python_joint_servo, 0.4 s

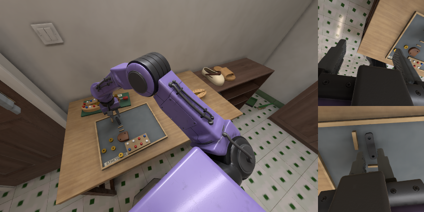R joints 127 -12 14 73 12 -62 41, 582 -83 60, 0 0 -100, -7 -100 0, 26. L joints 142 9 17 58 16 -106 43, 600 240 316, 0 0 -100, 0 -100 0, 94. Torso joints 645. Base. Head -39 49. Camera 111 -49 598, 51 -42 -75, -63 -78 0
right.servo_j([2.212, -0.205, 0.237, 1.273, 0.205, -1.084, 0.719])
right.gripper.move(0.026)
left.servo_j([2.484, 0.165, 0.303, 1.005, 0.277, -1.854, 0.749])
left.gripper.move(0.094)
torso.move(0.645)
base.move(0.000, 0.000, 0.000)
head.move(-0.681, 0.851)

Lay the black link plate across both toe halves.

right.servo_j([2.136, -0.219, 0.216, 1.258, 0.181, -1.012, 0.697])
left.servo_j([2.487, 0.165, 0.303, 1.008, 0.276, -1.853, 0.749])
